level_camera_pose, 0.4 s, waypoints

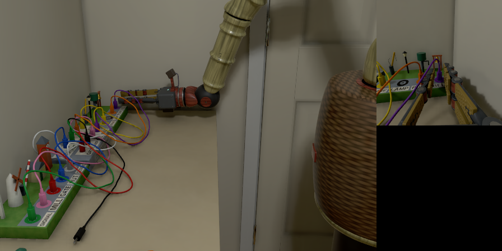R -215 373 1206, -98 7 17, 17 -1 99, 21. Base. Camera 433, 0 36 93, 100 1 0
R446593552402507517517499599021 B500500500

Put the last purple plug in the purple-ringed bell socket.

R455577538405531495494498600021
